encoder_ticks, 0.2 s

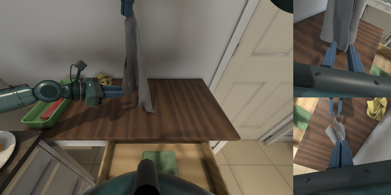R joints 129 -4 -90 42 -58 105 99, 482 51 1249, 9 17 -98, 71 68 18, 2. L joints 81 68 -90 122 114 -18 -33, 461 103 999, 42 -84 -34, -90 -44 -1, 24. Torso joints 345. Base. Head 0 42. Camera 113 0 1280, 74 0 -67, 0 -100 0
3515,1999,1021,2521,1391,3241,3175,2,2971,2820,1026,3434,3339,1849,1668,24,345,0,0,2048,2048,2525

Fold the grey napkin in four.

3515,1999,1021,2521,1391,3241,3175,3,2968,2820,1029,3432,3344,1848,1662,24,345,0,0,2048,2048,2525
